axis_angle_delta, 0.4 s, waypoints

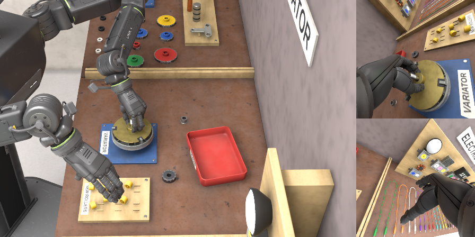R 561 -307 342, 0 0 -100, 100 0 0, 81, tips 13 -10 103, 18 89 104, 3 90 105, -11 90 102, -24 88 86. L 422 104 83, 0 0 -100, -90 43 0, 25, tips 12 -20 104, 21 -56 105, 6 -58 105, -8 -34 50, -18 -33 44. Base. Camera 979 -905 1235, -27 66 -70, 92 39 1

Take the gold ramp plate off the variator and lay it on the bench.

right position: 0.0 -0.1 0.0; rotation: -0.27 -0.96 0.00 0.1
left position: 0.0 0.0 2.6; rotation: -0.49 0.48 0.73 0.4; gripper: 1.0; thumb: 0.2 -1.8 -0.5; index: -0.2 0.9 -0.3; middle: 0.0 0.9 -0.3; ring: 0.0 -0.1 -0.2; little: 0.0 0.0 -0.1
base: 0.0 0.0 0.0
